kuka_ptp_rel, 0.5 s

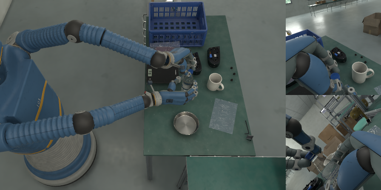R joints 96 -8 39 53 -2 35 46, 1008 186 856, 52 83 -19, 85 -53 1, 52, tips 29 36 197, 37 115 200, 7 114 199, -21 112 193. L joints 121 -11 9 47 -53 -54 114, 1006 194 957, 41 -8 -91, -38 -92 -9, 19, tips 34 -50 198, 42 -98 200, 10 -91 197, -19 -69 90. Torso joints 91. Camera 796 -665 2124, -4 51 -86, 100 2 -4

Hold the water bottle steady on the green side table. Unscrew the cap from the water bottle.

R: PTP_REL {A1 0.00, A2 0.01, A3 0.00, A4 -0.07, A5 -0.04, A6 -0.07, A7 0.02}
R: GRIP(37.7)
R: SET_thumb({thumb_x -1.2, thumb_y -0.2, thumb_z 0.1})
R: SET_ring({ring_x -0.3, ring_y 1.2, ring_z 0.4})
L: PTP_REL {A1 -1.84, A2 -0.89, A3 -0.55, A4 -3.78, A5 0.83, A6 -3.53, A7 0.74}
L: GRIP(3.9)
L: SET_thumb({thumb_x -1.7, thumb_y -0.1, thumb_z 0.0})
L: SET_index({index_x 0.8, index_y -0.7, index_z 1.0})
